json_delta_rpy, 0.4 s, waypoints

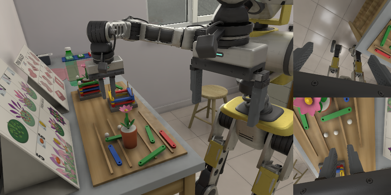R 476 -271 1059, -3 -11 -99, 96 -29 0, 21. L 447 140 1152, 0 0 -100, 0 -100 0, 110. Base. Camera 770 340 1355, -54 -72 -43, -78 62 -7

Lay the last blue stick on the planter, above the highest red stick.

{"right": {"position": {"x": 53.0, "y": 98.5, "z": -10.0}, "rotation": {"roll": -0.2, "pitch": -0.3, "yaw": 0.3}}, "left": {"position": {"x": 0.7, "y": 0.3, "z": 0.2}, "rotation": {"roll": -0.1, "pitch": 0.0, "yaw": 0.0}}, "base": {"forward": -0.2, "left": 0.0, "turn_left": 0.0}}
